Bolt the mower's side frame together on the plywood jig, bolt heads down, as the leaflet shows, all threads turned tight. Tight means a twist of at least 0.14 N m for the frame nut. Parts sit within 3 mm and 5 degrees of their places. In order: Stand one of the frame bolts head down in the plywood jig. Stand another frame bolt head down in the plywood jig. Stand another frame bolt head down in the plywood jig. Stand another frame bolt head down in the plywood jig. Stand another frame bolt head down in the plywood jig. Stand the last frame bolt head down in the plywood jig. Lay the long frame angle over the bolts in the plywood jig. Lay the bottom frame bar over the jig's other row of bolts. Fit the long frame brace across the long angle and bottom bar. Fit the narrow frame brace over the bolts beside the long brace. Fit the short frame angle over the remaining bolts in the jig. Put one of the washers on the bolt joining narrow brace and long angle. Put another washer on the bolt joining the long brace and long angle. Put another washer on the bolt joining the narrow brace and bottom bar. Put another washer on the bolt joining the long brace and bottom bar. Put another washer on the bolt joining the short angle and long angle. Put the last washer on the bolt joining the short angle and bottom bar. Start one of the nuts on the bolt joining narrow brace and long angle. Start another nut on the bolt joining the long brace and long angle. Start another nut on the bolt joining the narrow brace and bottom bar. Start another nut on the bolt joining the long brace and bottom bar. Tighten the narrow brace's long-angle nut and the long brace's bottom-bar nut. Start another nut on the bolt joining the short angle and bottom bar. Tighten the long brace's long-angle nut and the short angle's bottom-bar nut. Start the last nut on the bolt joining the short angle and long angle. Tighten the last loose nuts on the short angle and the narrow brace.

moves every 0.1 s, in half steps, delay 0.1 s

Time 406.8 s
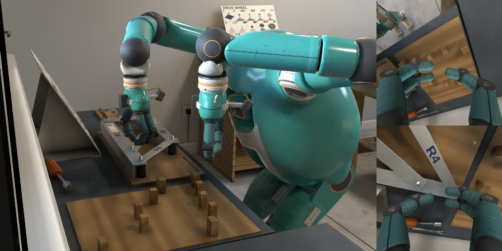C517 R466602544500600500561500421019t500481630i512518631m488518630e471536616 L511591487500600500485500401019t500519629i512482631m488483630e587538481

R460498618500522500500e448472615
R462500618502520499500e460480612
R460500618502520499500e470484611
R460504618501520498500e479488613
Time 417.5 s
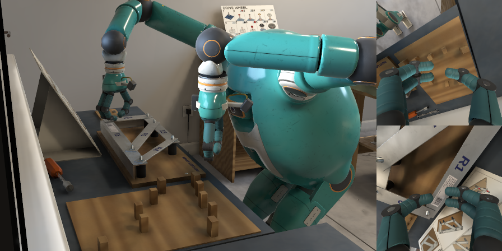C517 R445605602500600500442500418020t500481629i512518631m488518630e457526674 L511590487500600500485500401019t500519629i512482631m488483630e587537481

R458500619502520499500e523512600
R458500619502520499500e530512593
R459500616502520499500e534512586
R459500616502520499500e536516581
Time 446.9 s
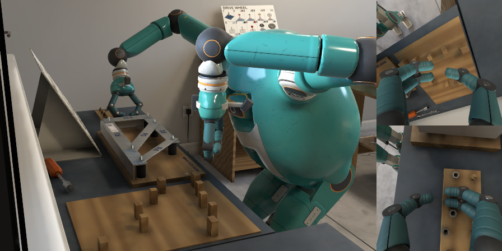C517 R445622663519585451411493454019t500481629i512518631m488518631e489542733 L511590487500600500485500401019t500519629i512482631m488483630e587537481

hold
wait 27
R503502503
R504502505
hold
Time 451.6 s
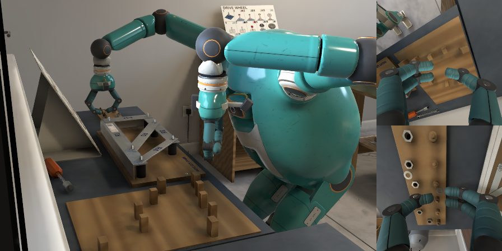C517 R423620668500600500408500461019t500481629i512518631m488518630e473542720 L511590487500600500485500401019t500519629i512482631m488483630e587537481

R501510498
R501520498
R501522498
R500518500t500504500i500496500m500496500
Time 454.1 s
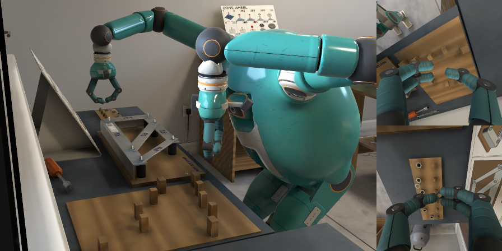C517 R426606655500600500407500462005t500487630i512509631m488510631e470539715 L511590487500600500485500401019t500519629i512482631m488483630e587537481

R525494393500502500500
R525508395
R522514404
R516514427498502501500e475498443
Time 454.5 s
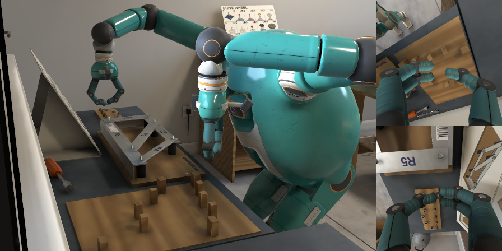C517 R432603632500600501407500464005t500487630i512509631m488510631e461536701 L511590487500600500485500401019t500519629i512482631m488483630e587537481

R511512451e486494460
R505506476
hold
hold
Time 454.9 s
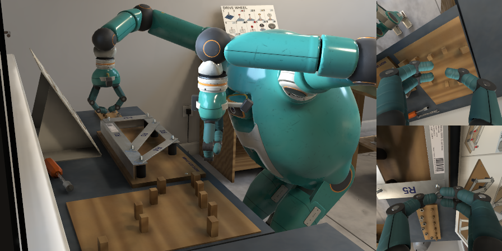C517 R435606621500600500406500465005t500487630i512509631m488510631e457535691 L511591487500600500485500401019t500519629i512482631m488483630e587538481

hold
hold
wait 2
R505508496
R510516491
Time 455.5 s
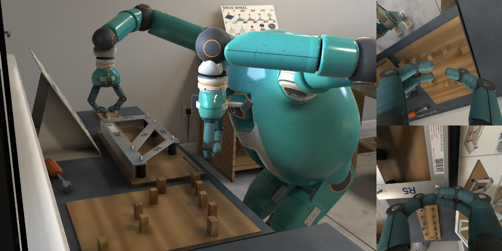C517 R435605621500600500407500465005t500487630i512509631m488510631e458535691 L511590487500600500485500401019t500519629i512482631m488483630e587538481

R508518491
R503514497
R500510500
R500510500
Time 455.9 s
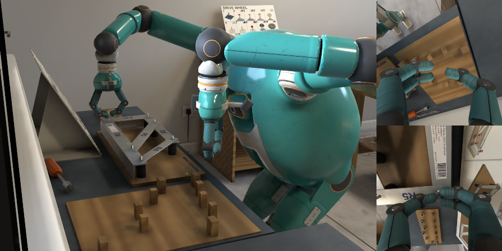C517 R436609619500600500407500464005t500487630i512509631m488510631e457537690 L511590487500600500485500401019t500519629i512482631m488483630e587538481

R500512500
R500514500
hold
hold
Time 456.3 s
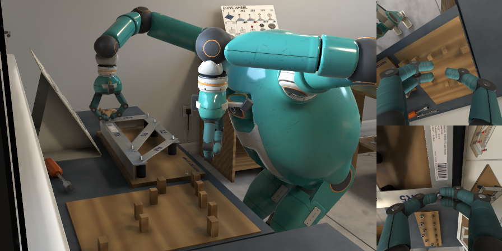C517 R436611619500600500407500465005t500487630i512509631m488510631e456538690 L511590487500600500485500401019t500519629i512482631m488483630e587538481

hold
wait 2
R500500500500502500500t500501500i500498499m500498499
Rt500499500i500499500m500499500
Rt500498500i500502500m500502500
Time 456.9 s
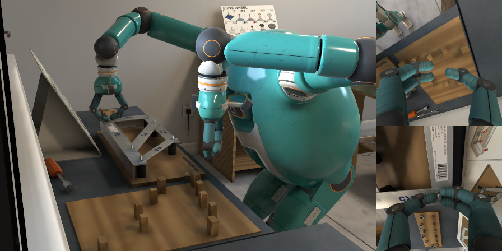C517 R436612619500600500406500465005t500487630i512509631m488509631e456538690 L511590487500600500485500401019t500519629i512482631m488483630e587538481

Rt500497500i500504500m500504500
Rt500496500i500506500m500506500
R500498500500498500500t500496500i500507500m500507500
R499486504500494500500
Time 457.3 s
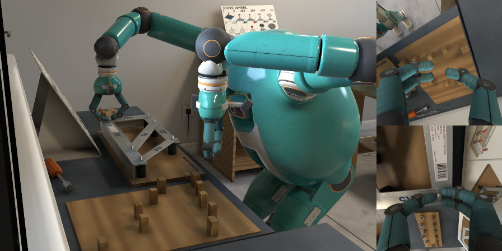C517 R436612619500600500406500465011t500484630i512512631m488512631e456538690 L511590487500600500485500401019t500519629i512482631m488483630e587538481

R500472508500486500500
R501472518500468500500
R502478529502446499500
R503488539502428499500
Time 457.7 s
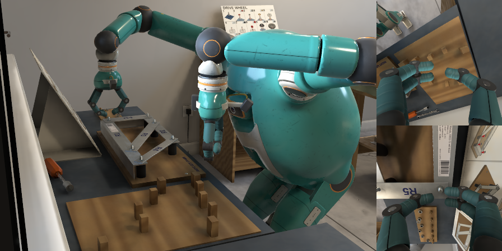C517 R436607621500600500412500453018t500482630i512517631m488517631e458537693 L511590487500600500485500401019t500519629i512482631m488483630e587538481

R505494546500416500500e518500541
R505498551500412500500e521500544
R505498551500412500500e521506544
R506504555502412499500e524506545
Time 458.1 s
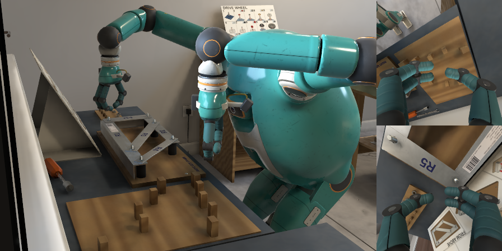C517 R437605631500600500453500412019t500482630i512517631m488517631e461537701 L511590487500600500485500401019t500519629i512482631m488483630e587537481

R505508559502410499500e529504548
R504514555502410499500
R504520549500410500500
R502522543500410500500
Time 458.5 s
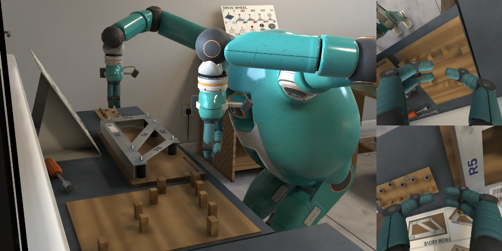C517 R438607643500600500518500402019t500482630i512517631m488517631e467538711 L511591487500600500485500401019t500519629i512482631m488483630e587537481

R503522539502410499500
R503522539502412499500
R504526541500412500500
R504528543500412500500
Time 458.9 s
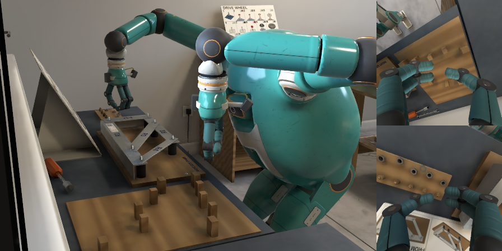C517 R439612652500600500576500435019t500482630i512517631m488517631e472541718 L511590487500600500485500401019t500519629i512482631m488483630e587537481

R504528541500412500500
R502524537502422499500
R503520530500436500500
R502514522500454500500
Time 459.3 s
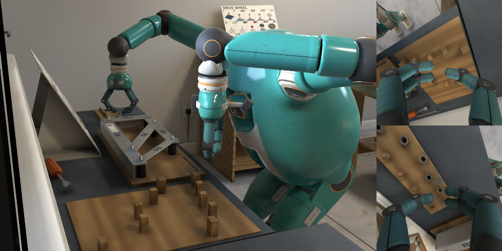C517 R440617660500600500599500486019t500482630i512517631m488517631e477543724 L511590487500600500485500401019t500519629i512482631m488483630e587537481

R502508514500470500500
R500504506500486500500
hold
hold
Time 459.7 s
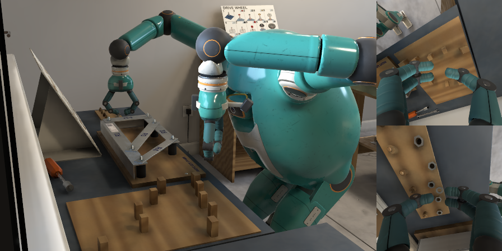C517 R440620664500600500599500517019t500482630i512517631m488517631e479543726 L511590487500600500485500401019t500519629i512482631m488483630e587537481

hold
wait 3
R500508500
R501518502e496496495
R501520502
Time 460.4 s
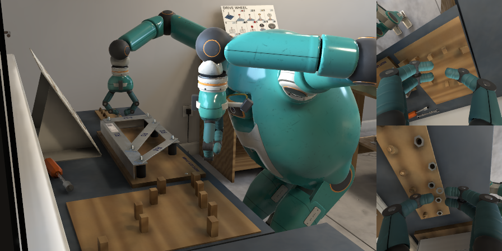C517 R440620664500600500599500517019t500482630i512517631m488517631e479543726 L511590487500600500485500401019t500519629i512482631m488483630e587537481

R498514501t500506500i500495500m500495500
R501510502
R500504500t500506500i500494500m500494500
Rt500504500i500494500m500494500
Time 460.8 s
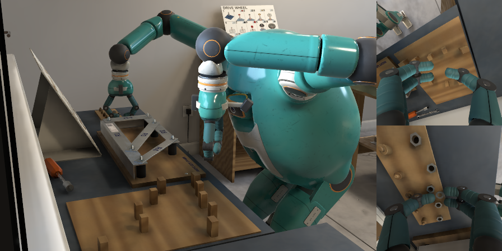C517 R440624665500600500599500517012t500485630i512514631m488515631e478543725 L511590487500600500485500401019t500519629i512482631m488483630e587537481

R500500500t500503500i500494500m500494500
Rt500503500i500494500m500494500
Rt500500499i500499499m500499499
Rt500502497i500498497m500498497
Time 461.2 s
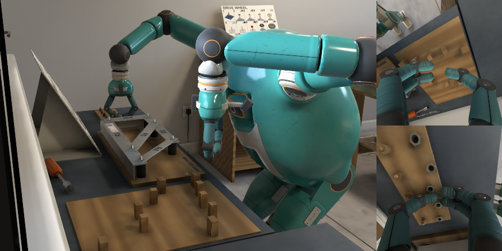C517 R440624665500600500599500517005t500488631i512510632m488510632e478543725 L511590487500600500485500401019t500519629i512482631m488483630e587537481

Rt500503496i500498497m500498497
Rt500505497i500496498m500496498
hold
Rt500504498m500496499
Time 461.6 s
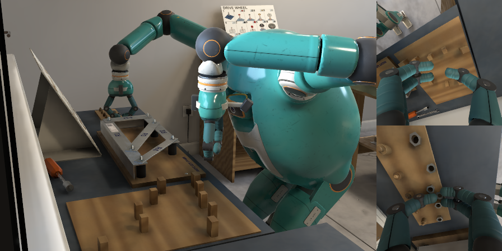C517 R440624665500600500599500517005t500488630i512510631m488510631e478543725 L511590487500600500485500401019t500519629i512482631m488483630e587537481

hold
R500498500
R500492500
R501482498
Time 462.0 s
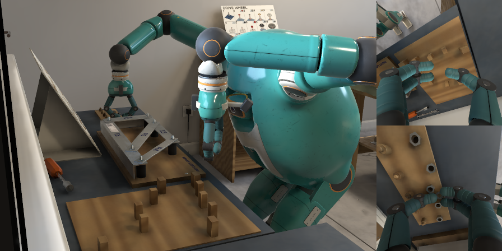C517 R440624665500600500599500517005t500487630i512509631m488510631e478543725 L511590487500600500485500401019t500519629i512482631m488483630e587537481

R511468486
R521456473
R538442451
R553434432500502500500
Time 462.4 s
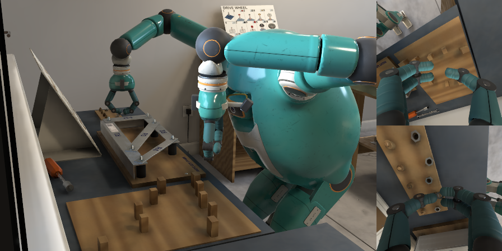C517 R441619663500600500599500517005t500487630i512509631m488510631e479542725 L511590487500600500485500401019t500519629i512482631m488483630e587537481

R562436419
R566446412500502500500
R567470409e452480437
R566496412499502498500e449484425
